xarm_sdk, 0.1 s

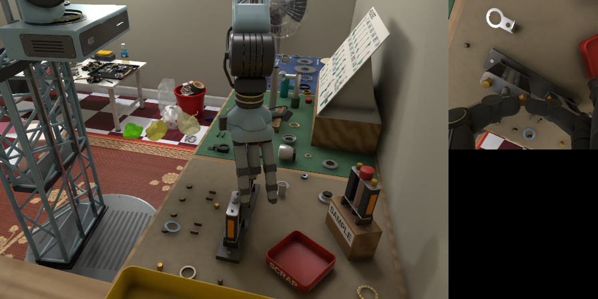R 610 -264 883, 0 0 -100, 34 -94 0, 5, tips 0 -16 158, 30 102 173, 0 13 160, -30 97 175. Base. Camera 635 -916 1359, -10 84 -54, 99 12 0
arm.set_servo_cartesian([610.0, -263.8, 883.3, 179.9, 0.1, 19.9])
arm.set_gripper_position(30)
arm.move_thumb(0.0, -16.1, 157.9)
arm.move_index(30.3, 102.3, 173.3)
arm.move_middle(0.0, 12.5, 159.7)
arm.move_ring(-30.3, 97.0, 175.2)
base.move(0.0, 0.0, 0.0)

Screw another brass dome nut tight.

arm.set_servo_cartesian([609.2, -264.1, 882.0, 179.9, 0.1, 35.9])
arm.set_gripper_position(31)
arm.move_thumb(0.0, -17.1, 157.9)
arm.move_index(30.3, 102.9, 173.8)
arm.move_middle(0.0, 13.5, 159.7)
arm.move_ring(-30.3, 95.0, 176.1)
base.move(0.1, 0.0, 0.0)
